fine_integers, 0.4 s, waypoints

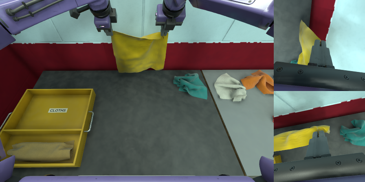R 646 -116 345, 48 0 -88, 0 -100 0, 2. L 647 118 343, 47 0 -88, 88 0 47, 2. Base. Head 0 54. Camera 123 0 638, 58 0 -81, 0 -100 0
64612,-11610,34502,-30444,25,-7733,242,64659,11796,34301,19446,19493,4844,194,0,0,0,-3,9508

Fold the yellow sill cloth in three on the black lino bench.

67813,-11011,33702,-30421,31,-7809,107,67859,13195,33501,19428,19456,4905,0,2,0,-6,-31,9489
